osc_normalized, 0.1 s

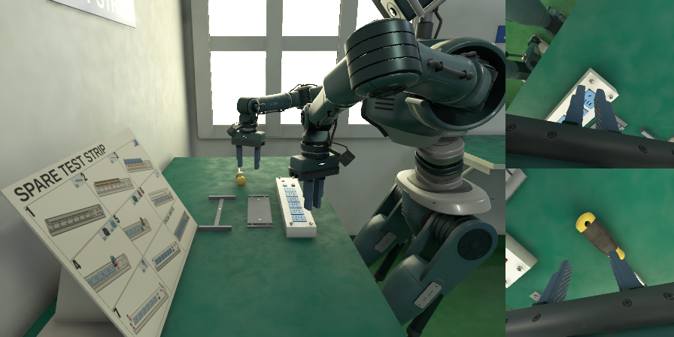R 474 -249 64, 0 0 -100, 90 -43 0, 56. L 312 151 84, 0 -1 -100, 88 47 0, 15. Base. Camera 453 887 402, 0 -96 -30, -100 0 0

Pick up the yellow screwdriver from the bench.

[0.043, -0.016, 0.004, 0.000, 0.005, 0.196, -0.01, 0.000, 0.000, 0.000, 0.000, 0.000, 0.000, 0.72, 0.000, 0.000, 0.000]
